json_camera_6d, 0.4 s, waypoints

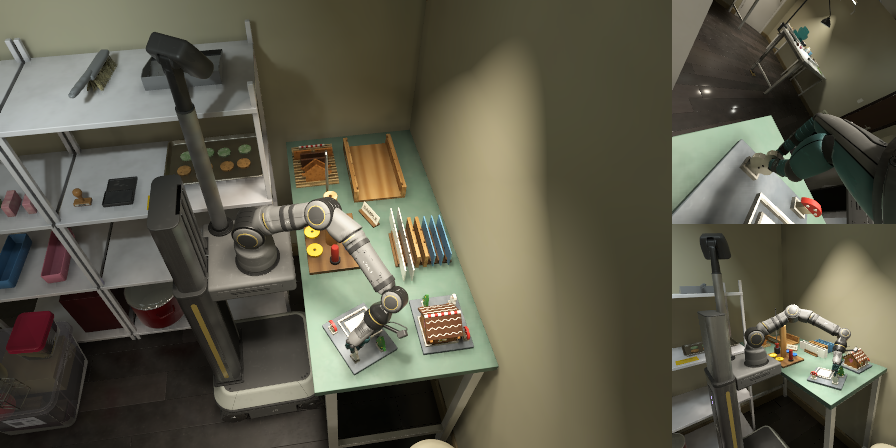R 55 368 1411, -11 63 77, -86 33 -39, 0, tips 13 30 104, 14 46 106, 6 37 55. Base. Camera 2243, -1 -64 -77
{"arm": {"position": [0.055, 0.368, 1.411], "rotation": [0.504, 0.705, -0.499, -0.857, 0.333, -0.394], "gripper": 0.000, "thumb": [0.013, 0.030, 0.104], "index": [0.014, 0.046, 0.106], "middle": [0.006, 0.037, 0.055]}, "base": [0.000, 0.000, 0.000]}

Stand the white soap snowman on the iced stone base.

{"arm": {"position": [0.055, 0.371, 1.414], "rotation": [0.503, 0.705, -0.499, -0.857, 0.333, -0.393], "gripper": 0.000, "thumb": [0.014, 0.037, 0.102], "index": [0.015, 0.038, 0.104], "middle": [0.006, 0.037, 0.055]}, "base": [0.000, 0.000, 0.000]}
